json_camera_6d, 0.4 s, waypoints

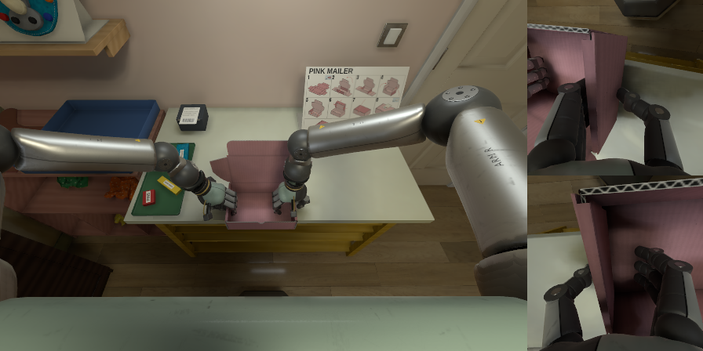R 93 110 764, 0 57 82, -100 2 -1, 55, tips 0 -37 145, 23 36 147, 0 36 147, -23 36 147. L -125 116 755, 40 52 75, -92 24 32, 4, tips 0 10 142, 23 -12 146, 0 -12 146, -23 -12 146. Base. Head 0 55. Camera 710, 0 -57 -82
{"right": {"position": [0.093, 0.110, 0.764], "rotation": [0.020, 0.820, -0.571, -1.000, 0.015, -0.012], "gripper": 0.055, "thumb": [0.000, -0.037, 0.145], "index": [0.023, 0.036, 0.147], "middle": [0.000, 0.036, 0.147], "ring": [-0.023, 0.036, 0.147]}, "left": {"position": [-0.125, 0.116, 0.755], "rotation": [0.013, 0.820, -0.572, -0.916, 0.239, 0.323], "gripper": 0.004, "thumb": [0.000, 0.010, 0.142], "index": [0.023, -0.012, 0.146], "middle": [0.000, -0.012, 0.146], "ring": [-0.023, -0.012, 0.146]}, "base": [0.000, 0.000, 0.000], "head": [-0.002, 0.960]}

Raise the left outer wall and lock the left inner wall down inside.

{"right": {"position": [0.099, 0.121, 0.775], "rotation": [0.014, 0.823, -0.568, -0.999, 0.038, 0.031], "gripper": 0.056, "thumb": [0.000, -0.037, 0.145], "index": [0.023, 0.041, 0.149], "middle": [0.000, 0.037, 0.148], "ring": [-0.023, 0.031, 0.147]}, "left": {"position": [-0.124, 0.116, 0.757], "rotation": [0.012, 0.821, -0.570, -0.980, 0.122, 0.156], "gripper": 0.000, "thumb": [0.000, -0.008, 0.133], "index": [0.023, -0.004, 0.142], "middle": [0.000, -0.002, 0.142], "ring": [-0.023, -0.002, 0.142]}, "base": [0.000, 0.000, 0.000], "head": [-0.003, 0.960]}
